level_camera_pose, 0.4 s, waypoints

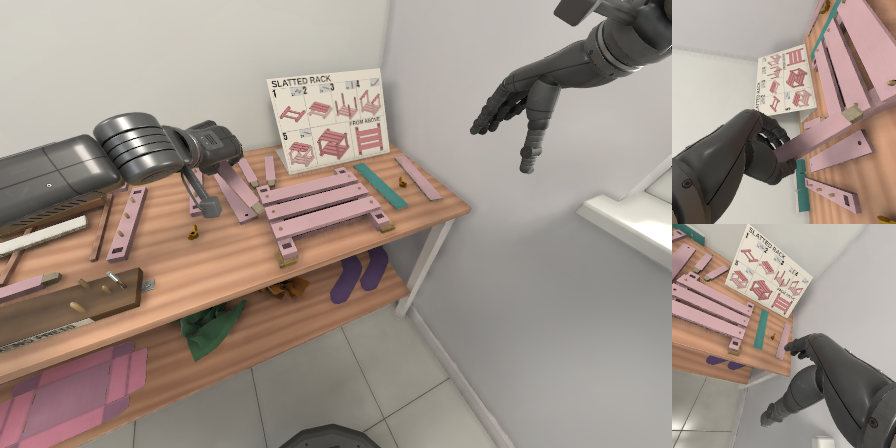R 257 173 350, 0 100 0, -17 0 99, 96, tips 15 -12 123, 21 106 124, 4 106 125, -13 107 122, -28 104 102. L -240 294 462, -40 72 56, -67 18 -72, 24, tips 15 -28 124, 21 -67 125, 4 -67 125, -13 -66 122, -28 -64 109. Base. Camera 1262, 2 71 70, 100 -3 0
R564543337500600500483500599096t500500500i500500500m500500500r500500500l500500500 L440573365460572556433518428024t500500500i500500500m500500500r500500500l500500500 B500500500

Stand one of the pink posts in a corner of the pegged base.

L446563379454545576417508445010t499478493i500514496m500506498r500503499
